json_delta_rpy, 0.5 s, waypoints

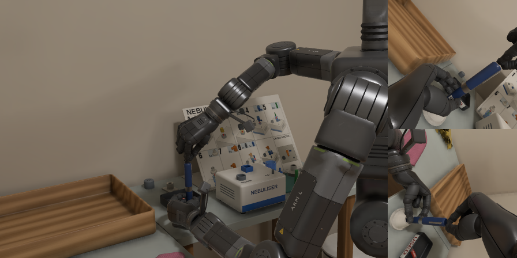R 480 -67 196, 44 -24 -86, 49 87 1, 0, tips 15 39 124, 17 50 125, 7 44 70, -10 40 63, -21 39 57. L 482 -60 73, 15 -98 -10, -99 -15 0, 14, tips 15 -31 124, 24 -60 126, 6 -60 125, -10 -43 56, -22 -42 51. Base. Camera -38 1088 600, 38 -89 -25, -92 -38 -5

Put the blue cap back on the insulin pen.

{"right": {"position": {"x": -1.8, "y": -0.3, "z": -14.2}, "rotation": {"roll": -0.1, "pitch": 0.2, "yaw": 0.0}, "thumb": {"thumb_x": 0.4, "thumb_y": 4.8, "thumb_z": -1.5}, "index": {"index_x": 1.0, "index_y": -3.4, "index_z": -1.1}, "middle": {"middle_x": 0.0, "middle_y": 0.0, "middle_z": -1.2}, "ring": {"ring_x": 0.0, "ring_y": 1.0, "ring_z": -1.2}, "little": {"little_x": 0.0, "little_y": 1.0, "little_z": -2.0}}, "left": {"position": {"x": -0.9, "y": 0.1, "z": -0.5}, "grip": 0.00, "thumb": {"thumb_x": 0.2, "thumb_y": -14.9, "thumb_z": -4.7}, "index": {"index_x": -1.6, "index_y": 8.1, "index_z": -2.7}, "middle": {"middle_x": -0.8, "middle_y": 6.3, "middle_z": -3.3}, "ring": {"ring_x": -0.3, "ring_y": 0.1, "ring_z": -0.1}, "little": {"little_x": 0.8, "little_y": 0.8, "little_z": 0.6}}}
